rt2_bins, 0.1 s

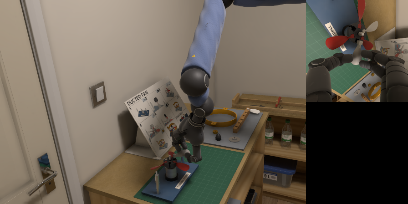R 717 -120 105, 38 -26 -89, 73 -50 46, 16, tips 0 -21 159, 15 18 160, -15 17 160. Base. Camera 359 820 705, 42 -84 -35, -91 -41 -10

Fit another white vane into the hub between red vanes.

0 128 129 127 128 128 127 253 128 128 128 128 128 128 128 128 128 128 128 128
